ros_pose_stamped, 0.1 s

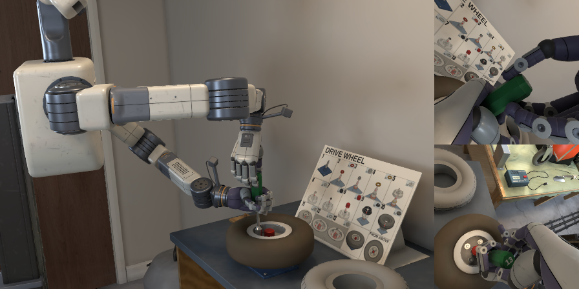R 543 -59 1107, 21 27 -94, -59 -74 -34, 26, tips 15 27 124, 21 68 125, 4 67 125, -12 62 122, -28 65 109. L 559 -114 1052, 23 -97 -3, -97 -23 5, 10, tips 8 -8 123, 19 -32 83, 6 -33 83, -9 -31 79, -18 -33 71. Base. Camera 86 -1429 1562, 24 94 -24, 96 -26 -6
right_pose: {position: {x: 0.5425, y: -0.0591, z: 1.1068}, orientation: {x: -0.930, y: 0.325, z: -0.054, w: 0.163}}
right_gripper: {position: 0.0257}
right_thumb: {thumb_x: 0.0152, thumb_y: 0.0269, thumb_z: 0.1241}
right_index: {index_x: 0.0210, index_y: 0.0682, index_z: 0.1254}
right_middle: {middle_x: 0.0036, middle_y: 0.0670, middle_z: 0.1251}
right_ring: {ring_x: -0.0124, ring_y: 0.0623, ring_z: 0.1218}
right_little: {little_x: -0.0280, little_y: 0.0647, little_z: 0.1094}
left_pose: {position: {x: 0.5585, y: -0.1140, z: 1.0519}, orientation: {x: 0.575, y: -0.431, z: 0.533, w: 0.446}}
left_gripper: {position: 0.0098}
left_thumb: {thumb_x: 0.0083, thumb_y: -0.0075, thumb_z: 0.1235}
left_index: {index_x: 0.0190, index_y: -0.0317, index_z: 0.0827}
left_middle: {middle_x: 0.0056, middle_y: -0.0329, middle_z: 0.0826}
left_ring: {ring_x: -0.0087, ring_y: -0.0307, ring_z: 0.0787}
left_little: {little_x: -0.0182, little_y: -0.0325, little_z: 0.0714}
base: {forward: 0.0000, left: 0.0000, turn_left: 0.000}

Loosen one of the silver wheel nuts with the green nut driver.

right_pose: {position: {x: 0.5428, y: -0.0582, z: 1.1068}, orientation: {x: -0.930, y: 0.324, z: -0.056, w: 0.166}}
right_gripper: {position: 0.0109}
right_thumb: {thumb_x: 0.0152, thumb_y: 0.0379, thumb_z: 0.1211}
right_index: {index_x: 0.0210, index_y: 0.0582, index_z: 0.1234}
right_middle: {middle_x: 0.0046, middle_y: 0.0610, middle_z: 0.1231}
right_ring: {ring_x: -0.0124, ring_y: 0.0622, ring_z: 0.1218}
right_little: {little_x: -0.0280, little_y: 0.0645, little_z: 0.1094}
left_pose: {position: {x: 0.5588, y: -0.1140, z: 1.0519}, orientation: {x: 0.575, y: -0.431, z: 0.534, w: 0.446}}
left_gripper: {position: 0.0101}
left_thumb: {thumb_x: 0.0089, thumb_y: -0.0080, thumb_z: 0.1235}
left_index: {index_x: 0.0190, index_y: -0.0316, index_z: 0.0826}
left_middle: {middle_x: 0.0056, middle_y: -0.0333, middle_z: 0.0822}
left_ring: {ring_x: -0.0089, ring_y: -0.0304, ring_z: 0.0779}
left_little: {little_x: -0.0176, little_y: -0.0326, little_z: 0.0721}
base: {forward: -0.0002, left: 0.0000, turn_left: 0.000}
